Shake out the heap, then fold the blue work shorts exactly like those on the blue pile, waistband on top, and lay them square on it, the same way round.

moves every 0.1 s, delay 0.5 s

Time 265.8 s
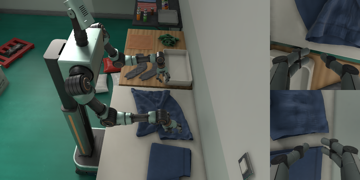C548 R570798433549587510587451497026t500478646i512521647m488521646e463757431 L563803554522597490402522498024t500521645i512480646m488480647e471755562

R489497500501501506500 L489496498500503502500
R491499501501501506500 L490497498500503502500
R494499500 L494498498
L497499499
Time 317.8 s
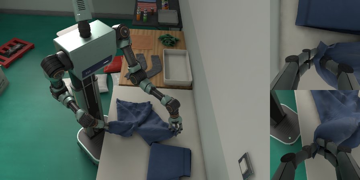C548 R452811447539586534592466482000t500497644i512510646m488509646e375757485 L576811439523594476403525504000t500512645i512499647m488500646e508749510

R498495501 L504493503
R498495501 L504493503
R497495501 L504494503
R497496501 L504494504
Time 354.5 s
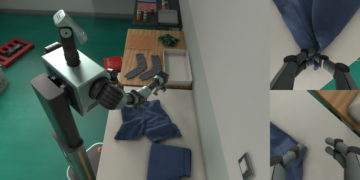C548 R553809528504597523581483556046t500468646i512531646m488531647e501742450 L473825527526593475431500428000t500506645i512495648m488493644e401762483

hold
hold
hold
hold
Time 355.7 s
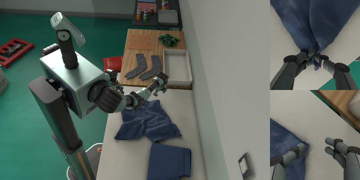C548 R553809525505597524582483554043t500469646i512529647m488530647e501742449 L473825525526593475431500427000t500506645i512495648m488493644e402762482

R499501494499506502500m500499500
R499501493499507502500
R500502494500507501500
R500503494500507501500
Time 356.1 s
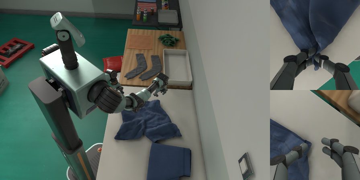C548 R553809523505597524587484547030t500476646i512522647m488524647e501743447 L473825524526593475431500428000t500506645i512495648m488493644e402762482

R500504494500507501500
R500504494500508502500
R500504494500508502500
R500505494500507501500
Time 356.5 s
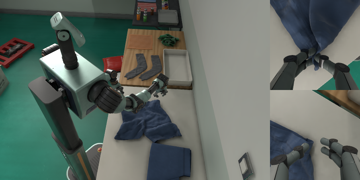C548 R554810521505597522591487539026t500478645i512520646m488521647e500744446 L473825524526593475431500428000t500506645i512495648m488493644e402762482

R499506495500507501500
R499506495500507502500
R499506496500507502500
R500505496500507501500
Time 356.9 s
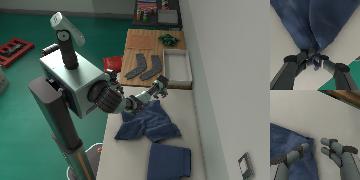C548 R554812519505597522595489529026t500478646i512520646m488521647e500745445 L473825524526593475431500428000t500506645i512495648m488493644e402762482

R500505496500507501500
R500506496499506501500
R499507497500504501500
R500508497500503501500
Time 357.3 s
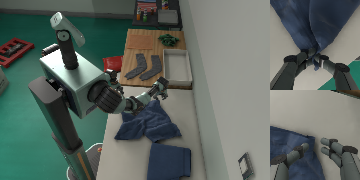C548 R554815517505598521598491518026t500478646i512520646m488521647e500746444 L473825524526593475431500428000t500506645i512495648m488493644e402762482

R499511497
R500513497
R500514497
R500513498
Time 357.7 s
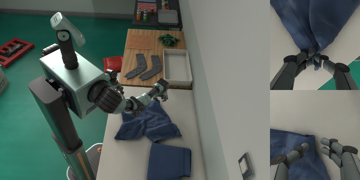C548 R554818515505598520599493508026t500478646i512521646m488521647e501746443 L473825524526593475431500428000t500506645i512495648m488493644e402762482

R499507499
R499502499
hold
hold
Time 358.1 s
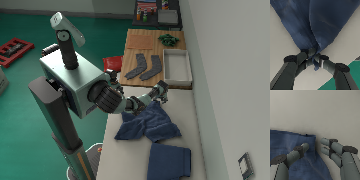C548 R554823514505598520600494506026t500478646i512521646m488521647e502745444 L473825524526593476431500427000t500506645i512495648m488493644e402762482

hold
R499500499
R499501499
R499501500t500501500
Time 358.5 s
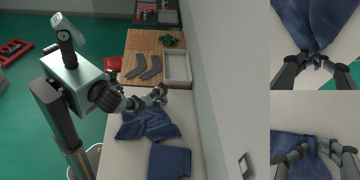C548 R555827514505598520600494506026t500478646i512521646m488521647e503744444 L473825524526593475431500427000t500506645i512495648m488493644e402762482

R499501500
hold
hold
hold
Rt500505500i500495500m500495500
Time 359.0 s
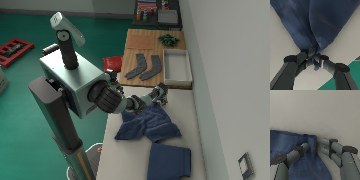C548 R555827514505598520600494506026t500478646i512521646m488521647e503744444 L473825524526593475431500428000t500506645i512495648m488493644e402762482

hold
Rt500505500m500495500
Rt500505500i500495500m500495500
Rt500505500i500495500m500495500
R500500499t500505500i500495500m500495500
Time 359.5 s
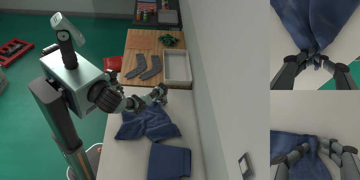C548 R555828514505598520600494506025t500479645i512520646m488521647e503744445 L473825524526593475431500428000t500506645i512495648m488493644e402762482

R500501499t500505500i500495500m500495500
Rt500505500i500495500m500495500
Rt500505500i500495500m500495500
R500501499t500505500i500494500m500495500
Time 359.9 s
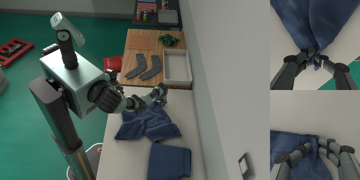C548 R555828514505598520600494506013t500485645i512515647m488515647e503744445 L473825524526593475431500428000t500506645i512495648m488493644e402762482

Rt500505500i500494500m500494500
Rt500501499i500493499m500494499
Ri500492499m500493499
Rt500509497i500493497m500493497
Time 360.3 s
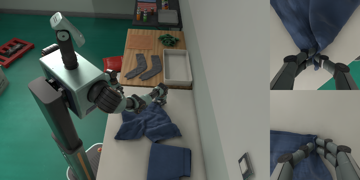C548 R555828514505598520600494506003t500490646i512510647m488510647e504743445 L473825524526593476431500427000t500506645i512495648m488493644e402762482

Rt500521490i500485492m500485492
Rt500531482i500478486m500478487
Rt500533479i500475485m500475485
hold
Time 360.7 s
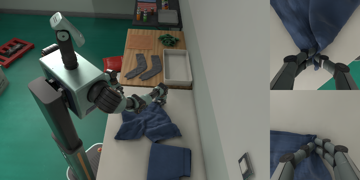C548 R555828514505598520600494506000t500490647i512507648m488507648e504743445 L473825524526593476431500428000t500506645i512495648m488493644e402762482

hold
hold
R498502499
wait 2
R498501499500500500500
hold
R498502499
hold
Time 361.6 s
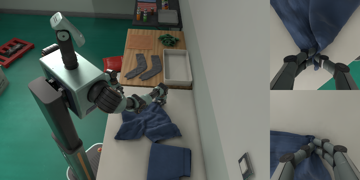C548 R555828514505598520600494506000t500492646i512504647m488506647e504743445 L473825524526593476431500428000t500506645i512495648m488493644e402762482

hold
R497493500 L497494500499500498500
R496484501501500500500 L495488500497500496500
R497478501 L493484500497499495500
R496476500501500500500t500527484i500480489m500479489 L493483499497499494500
R497475500501500500500t500521489i500484492m500484492 L493482498497500494500
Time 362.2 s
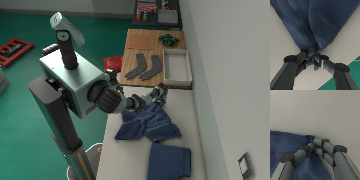C548 R555828514505598520600493506000t500492646i512504647m488506647e504743445 L473825524526593476431500428000t500506645i512495648m488493644e402762482

R497475500501500500500t500516492i500488494m500488494 L495480497496500495500
R498474498 L495478496496500496500
R498473496501500499500 L496476495496500496500
R498471494t500518491i500487493m500486493 L496473492496500496500
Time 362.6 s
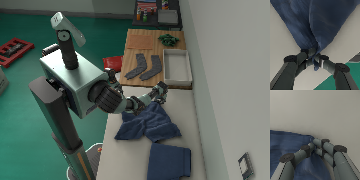C548 R554823515505598521600494506000t500492646i512504647m488506647e501746443 L472821525531591473432501427000t500506645i512495648m488493644e398762483

R497470492501500500500t500516492i500488494m500487494 L495470489496500496500
R497470490501500500500t500519490i500486493m500485493 L495469486496500496500
R497470488501500500500t500522488i500483491m500483491 L496469485496500495500
R497469488502500499500t500525486i500481490m500480490 L496469485496500495500
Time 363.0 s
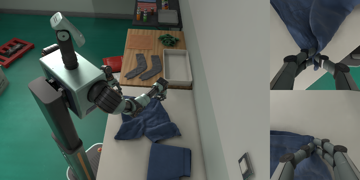C548 R553813515505597522600493506000t500492646i512505647m488506647e498748441 L470812523538587469432503427000t500506645i512495648m488493644e393763484

R497469488503500499500t500527483i500479488m500478488 L495470485495500495500
R497471486503500499500t500530481i500477487m500476487 L494470485495500494500
R497471484503500498500t500531480i500476486m500475486 L494471484495500493500
R496472484503500498500 L495472483495500494500
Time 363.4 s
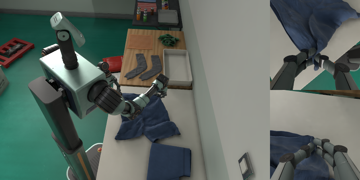C548 R552800512506597524600492505000t500492646i512505647m488506647e496751439 L468800519543583464432503426000t500506645i512495648m488493644e389763482

R496473484504500499500 L495474483495500494500
R497474485504500499500 L496474485495500494500
R498475486503500499500 L497476487495500494500
R499475488503500500500 L498476488494500494500
